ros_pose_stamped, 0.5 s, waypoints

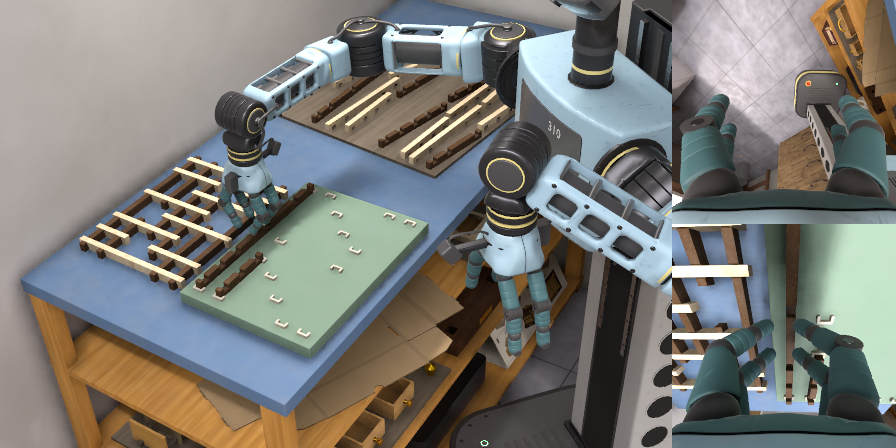R 554 -266 867, 3 -2 -100, -63 78 -3, 19, tips 18 -18 131, 19 17 131, -19 17 131, -19 -17 131. L 342 330 1086, 0 0 -100, 0 -100 0, 112, tips 19 65 131, 19 -65 131, -19 -65 131, -19 65 131. Base. Camera 770 1152 1911, -20 -77 -60, -95 29 -6
right_pose: {position: {x: 0.5544, y: -0.2658, z: 0.8669}, orientation: {x: -0.334, y: 0.943, z: -0.013, w: 0.009}}
right_gripper: {position: 0.0191}
right_thumb: {thumb_x: 0.0183, thumb_y: -0.0178, thumb_z: 0.1308}
right_index: {index_x: 0.0186, index_y: 0.0175, index_z: 0.1310}
right_middle: {middle_x: -0.0186, middle_y: 0.0174, middle_z: 0.1307}
right_ring: {ring_x: -0.0186, ring_y: -0.0175, ring_z: 0.1309}
left_pose: {position: {x: 0.3417, y: 0.3300, z: 1.0856}, orientation: {x: 1.000, y: 0.000, z: -0.002, w: 0.000}}
left_gripper: {position: 0.1117}
left_thumb: {thumb_x: 0.0186, thumb_y: 0.0651, thumb_z: 0.1311}
left_index: {index_x: 0.0186, index_y: -0.0650, index_z: 0.1311}
left_middle: {middle_x: -0.0186, middle_y: -0.0650, middle_z: 0.1311}
left_ring: {ring_x: -0.0186, ring_y: 0.0651, ring_z: 0.1311}
base: {forward: 0.0000, left: 0.0000, turn_left: 0.000}

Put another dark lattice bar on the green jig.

right_pose: {position: {x: 0.4681, y: -0.4430, z: 0.8686}, orientation: {x: -0.300, y: 0.952, z: -0.051, w: 0.018}}
right_gripper: {position: 0.0189}
right_thumb: {thumb_x: 0.0183, thumb_y: -0.0180, thumb_z: 0.1311}
right_index: {index_x: 0.0186, index_y: 0.0176, index_z: 0.1314}
right_middle: {middle_x: -0.0186, middle_y: 0.0176, middle_z: 0.1306}
right_ring: {ring_x: -0.0186, ring_y: -0.0178, ring_z: 0.1309}
left_pose: {position: {x: 0.3415, y: 0.3291, z: 1.0860}, orientation: {x: 1.000, y: 0.000, z: -0.001, w: 0.000}}
left_index: {index_x: 0.0186, index_y: -0.0651, index_z: 0.1310}
left_middle: {middle_x: -0.0186, middle_y: -0.0651, middle_z: 0.1311}
left_ring: {ring_x: -0.0186, ring_y: 0.0651, ring_z: 0.1310}
base: {forward: 0.0000, left: -0.0001, turn_left: 0.000}
